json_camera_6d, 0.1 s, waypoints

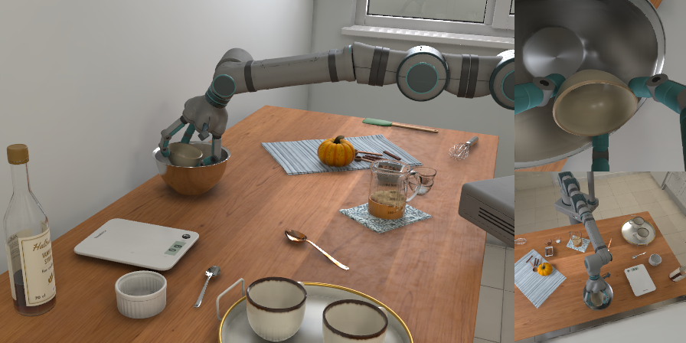R -193 -49 1609, -50 69 53, -74 -66 16, 79, tips 0 -54 179, 40 24 179, -40 24 178. Camera 636, 3 -93 -36
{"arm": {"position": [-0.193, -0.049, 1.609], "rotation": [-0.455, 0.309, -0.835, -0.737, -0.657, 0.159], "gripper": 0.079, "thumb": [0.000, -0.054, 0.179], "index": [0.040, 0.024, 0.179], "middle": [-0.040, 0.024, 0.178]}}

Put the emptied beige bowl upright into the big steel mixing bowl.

{"arm": {"position": [-0.196, -0.026, 1.619], "rotation": [-0.455, 0.308, -0.835, -0.735, -0.660, 0.157], "gripper": 0.065, "thumb": [0.000, -0.038, 0.175], "index": [0.019, 0.011, 0.171], "middle": [-0.019, 0.011, 0.171]}}
